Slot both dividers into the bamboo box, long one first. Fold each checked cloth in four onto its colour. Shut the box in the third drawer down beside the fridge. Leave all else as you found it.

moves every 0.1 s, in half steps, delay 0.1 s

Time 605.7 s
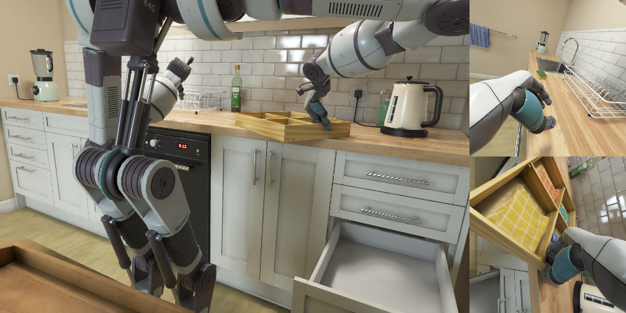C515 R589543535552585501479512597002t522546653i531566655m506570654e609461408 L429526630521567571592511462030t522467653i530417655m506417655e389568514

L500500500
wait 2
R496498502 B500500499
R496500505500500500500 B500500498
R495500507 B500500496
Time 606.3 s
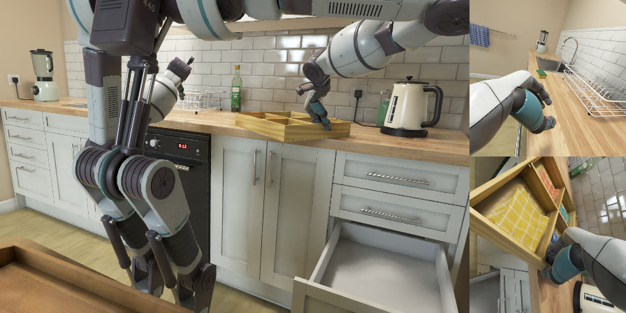C515 R589543535552585501479512597002t522546653i531566655m506570654e609461408 L429526630521568571592511462030t522467653i530417655m506417655e389568514

R492498511499498498500 B501500495
R491500513 B501500493
R490500516500498500500 B501500492
R488498520500496500500 B501499490
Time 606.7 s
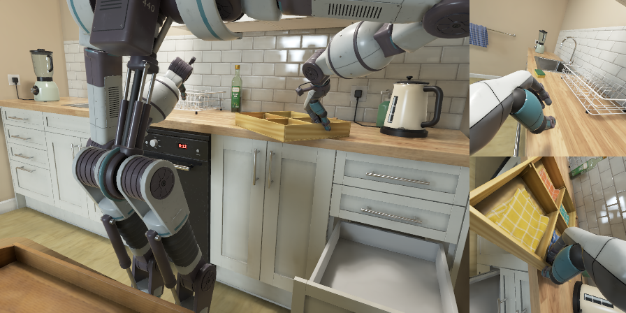C515 R589543535553585501479512597002t522546653i531566655m506570653e609462407 L433526631522568570591511460030t522467653i530417655m506417655e390568516

R487500522500496500500 B501499489
R486500525500496500500 B501500488
R485500528499496498500 B501500486
R481500532499494498500 B501499485
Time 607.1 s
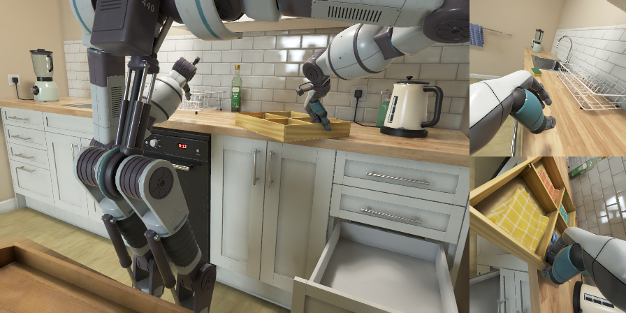C515 R589543535552585501479511597002t522546653i531566655m506570653e608465406 L438525631524568570590511458030t522467653i530417655m506417655e392568517

R480500535500494500500e510514537 B501499484
R480500535500494500500 B501500483
R478500536500494500500 B502500481
R475500540498492501500 B502499480
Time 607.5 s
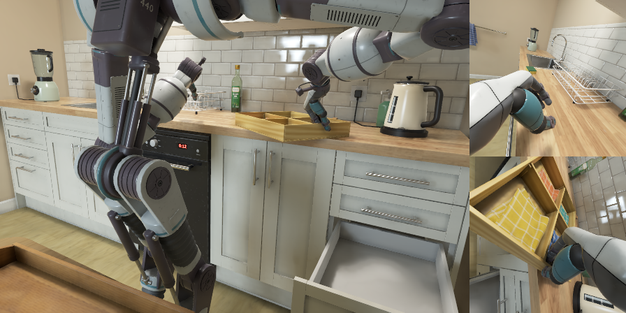C515 R589543535553585501479512597002t522546653i531566655m506570653e608468406 L447526632528568568588511453030t522467653i530417655m506417655e395568520

R476500541498492501500 B502499480
R474500542500492500500 B501499479
R473500543500492500500 B502499478
R473500543499492498500 B502499477
